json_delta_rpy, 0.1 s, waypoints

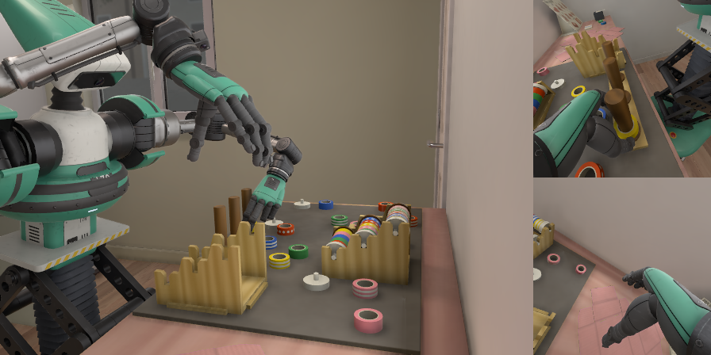R 553 -183 1159, 0 0 -100, 100 0 0, 96, tips 15 -12 123, 21 106 124, 4 106 125, -13 107 122, -28 104 102. L 351 272 901, -40 -9 -91, -23 97 1, 42, tips 15 -18 125, 24 -75 126, 6 -74 125, -10 -43 56, -22 -42 51. Base. Camera 878 -764 1260, -41 89 -20, 91 41 -4

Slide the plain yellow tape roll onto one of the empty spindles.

{"right": {"position": {"x": 0.0, "y": -0.5, "z": -0.3}}, "left": {"position": {"x": -0.3, "y": -0.2, "z": 1.3}, "rotation": {"roll": 0.0, "pitch": 0.2, "yaw": 0.3}, "grip": 0.49, "thumb": {"thumb_x": 0.9, "thumb_y": 4.3, "thumb_z": 0.1}, "index": {"index_x": -1.0, "index_y": -5.5, "index_z": 0.0}, "middle": {"middle_x": 0.0, "middle_y": -6.5, "middle_z": 0.0}, "ring": {"ring_x": -0.1, "ring_y": 0.9, "ring_z": 1.4}, "little": {"little_x": 0.7, "little_y": 1.0, "little_z": 0.9}}, "base": {"forward": 0.0, "left": -0.2, "turn_left": 0.0}}
